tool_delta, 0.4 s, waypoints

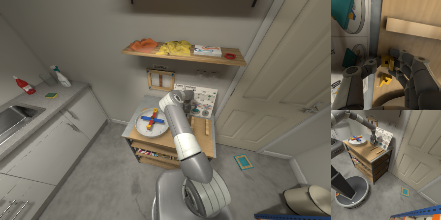R 192 886 724, 0 100 0, -13 0 -99, 27, tips 0 -23 175, 30 19 176, 0 27 178, -30 19 177. Base. Camera 1759, 0 74 67, 100 0 0

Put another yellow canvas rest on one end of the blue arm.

R500500490500500500485t500508498i500499500m500488497r500499500 B500500500
